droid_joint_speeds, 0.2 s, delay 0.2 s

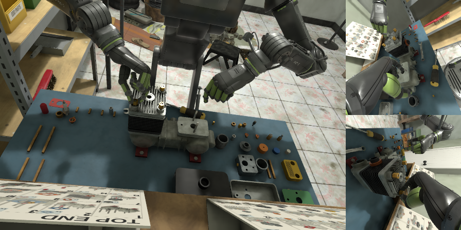R joints 57 69 -66 121 84 -37 -65, 463 -185 220, 65 7 -76, -11 99 0, 0, tips 11 39 121, 17 60 122, 7 45 63, -10 43 56, -22 42 51. L joints 40 40 -46 124 67 -77 -8, 370 72 182, 0 0 -100, -31 95 0, 39, tips 15 -10 124, 15 -84 125, 7 -43 74, -10 -40 66, -21 -39 60. Torso joints 454. Base. Camera 892 -154 662, -66 13 -74, -1 98 18

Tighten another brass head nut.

[-0.01, 0.00, 0.00, 0.07, -0.29, 0.00, 0.36, 1.00, 0.000, 0.000, 0.000, 0.000, 0.000, 0.000, 0.000, 0.000, 0.000, 0.000, 0.000, 0.000, 0.000, 0.000, 0.000, 0.00, 0.00, 0.00, 0.00, 0.00, 0.00, 0.00, 0.59, 0.000, 0.000, 0.000, 0.000, 0.000, 0.000, 0.000, 0.000, 0.000, 0.000, 0.000, 0.000, 0.000, 0.000, 0.000, 0.000, 0.000, 0.000, 0.00]
